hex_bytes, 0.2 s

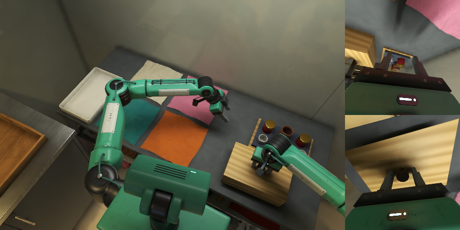R 363 1029 402, 0 100 0, -88 0 48, 51. L 251 1019 671, 57 81 -14, 23 1 97, 60. Base. Camera 1132, -1 84 55, 100 1 0

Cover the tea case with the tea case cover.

80080080080080080088C800800800800800800750800800800
